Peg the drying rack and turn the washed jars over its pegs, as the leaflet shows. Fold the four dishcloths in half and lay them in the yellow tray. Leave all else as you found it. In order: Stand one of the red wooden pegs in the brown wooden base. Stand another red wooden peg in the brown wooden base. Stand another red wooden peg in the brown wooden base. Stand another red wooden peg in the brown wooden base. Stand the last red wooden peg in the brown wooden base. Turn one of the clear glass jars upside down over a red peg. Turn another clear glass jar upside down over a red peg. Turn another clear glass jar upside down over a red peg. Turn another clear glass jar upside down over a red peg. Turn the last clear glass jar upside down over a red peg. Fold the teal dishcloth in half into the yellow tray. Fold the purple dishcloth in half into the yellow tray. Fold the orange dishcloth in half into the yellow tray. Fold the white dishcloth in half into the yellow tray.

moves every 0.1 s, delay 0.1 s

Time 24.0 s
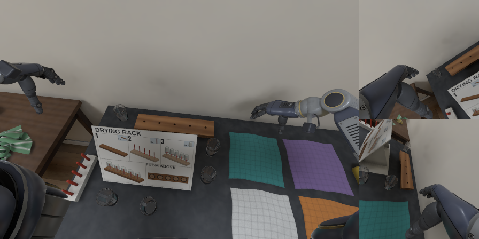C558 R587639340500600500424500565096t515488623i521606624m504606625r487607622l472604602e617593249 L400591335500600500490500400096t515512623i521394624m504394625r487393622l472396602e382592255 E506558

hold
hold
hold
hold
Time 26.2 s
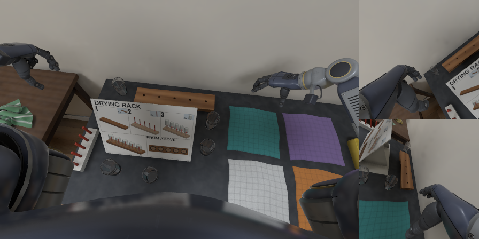C564 R587637342500600500424500565096t515488623i521606624m504606625r487607622l472604602e617592251 L395599334500600500480500402057t515489624i524418626m506416625r490460566l479461560e386597251 E506564

L487527491500508500500t500490500i500512500m500512500e510512487
L488527491500508500500t500491500i500506500m500507500e510511489
L488527491500508500500t500498500i500505500m500505500e515517496
L489528492500508500500t500497500m501503500e517518500
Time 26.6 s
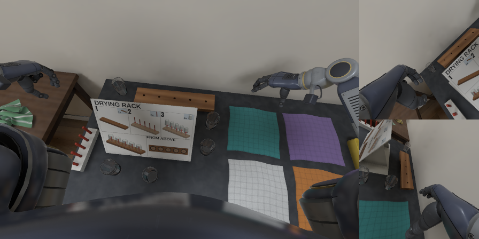C564 R587637342500600500424500565096t515488623i521606624m504606625r487607622l472604602e617592251 L389612330500600500469500405033t515477625i524430626m506429625r490460566l479461560e391604245 E506564

L491529492500508500500t500496499i500505499m500503499l500500499e516515500
L492529492500507501500t500499500i500501500m500501500e517516501
L494530493500506501500t500499500i500499500e518516503
L496530494500505500500e519516505
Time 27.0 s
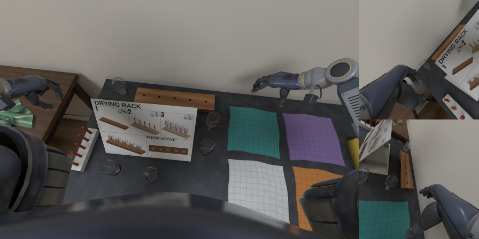C564 R587637342500600500424500565096t515488623i521606624m504606625r487607622l472604602e617592251 L385625327500600500458500409027t515475624i524433625m506431625r490460566l479461559e399612245 E506564

L498530495500505500500e519515505
L500530495500504500500e520514505
L501530495500504500500e520513505
L502531496500504501500e520512506
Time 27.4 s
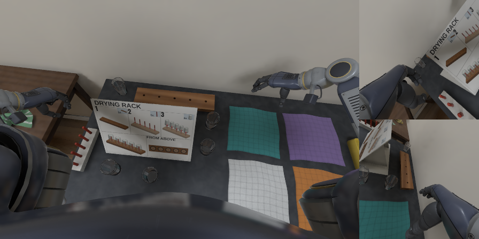C564 R587637342500600500424500565096t515488623i521606624m504606625r487607622l472604602e617592251 L384639325501600500452501412028t515474624i524432626m506431625r490460566l479461559e408618247 E506564

L502531496500504501500e517509504
L502530496500504500500e515508504
L502530496500503500500e515507505
L502529496500503500500
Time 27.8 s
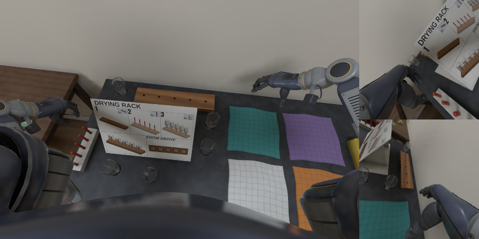C564 R587637342500600500424500565096t515488623i521606624m504606625r487607622l472604602e617592251 L385651324500600500447500415028t515474624i524432626m506431625r490460566l479461559e415623249 E506564

L502526497500503500500
L501521497500503501500
L501515497
L500508498500501500500
